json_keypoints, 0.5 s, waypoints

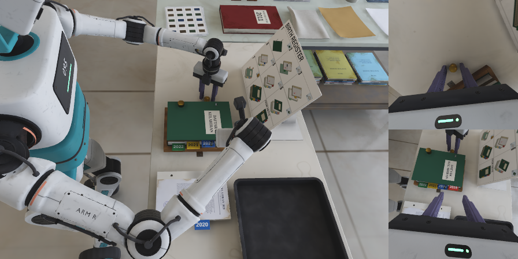R 569 -113 961, 7 49 -87, 99 -14 0, 60. L 580 217 796, 0 1 -100, 80 -60 0, 42. Base. Camera 346 -534 1656, 14 56 -81, 98 -18 5
{"right": {"points": [560.7, -172.1, 1064.6, 529.2, -107.1, 960.7, 608.7, -118.3, 960.6]}, "left": {"points": [579.4, 215.8, 915.9, 604.5, 197.8, 795.8, 555.1, 235.3, 795.9]}, "base": [0.0, 0.0, 0.000]}

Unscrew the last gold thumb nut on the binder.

{"left": {"points": [571.4, 210.9, 1023.0, 582.7, 180.9, 902.8, 560.8, 242.1, 903.1]}}
